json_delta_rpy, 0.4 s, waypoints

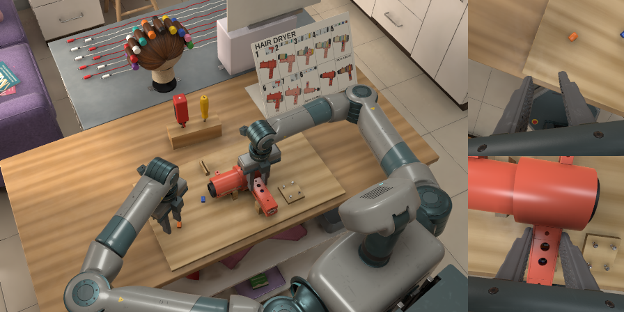R 541 -81 86, 0 0 -100, -20 -98 0, 39. L 539 247 180, 0 0 -100, 35 -94 0, 38. Base. Camera -149 546 1502, 47 -36 -80, -61 -80 0

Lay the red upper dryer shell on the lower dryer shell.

{"right": {"position": {"x": -3.8, "y": -1.7, "z": -2.7}, "rotation": {"roll": 0.0, "pitch": 0.0, "yaw": -0.1}, "grip": 0.23}, "left": {"position": {"x": 0.0, "y": -0.4, "z": 0.0}}}
